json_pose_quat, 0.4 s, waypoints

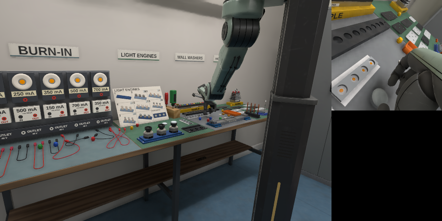R 349 -700 823, -1 -3 -100, -33 -94 3, 23, tips 22 27 129, 23 86 131, 8 53 89, -13 48 79. Base. Camera -24 826 1233, 44 -86 -24, -89 -46 2
{"arm": {"position": [0.349, -0.700, 0.823], "rotation": [0.014, 0.986, -0.168, -0.002], "gripper": 0.023, "thumb": [0.022, 0.027, 0.129], "index": [0.023, 0.086, 0.131], "middle": [0.008, 0.053, 0.089], "ring": [-0.013, 0.048, 0.079]}, "base": [0.000, 0.000, 0.000]}

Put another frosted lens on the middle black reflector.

{"arm": {"position": [0.351, -0.701, 0.804], "rotation": [0.018, 0.986, -0.168, -0.002], "thumb": [0.022, 0.026, 0.129], "ring": [-0.013, 0.049, 0.079]}}
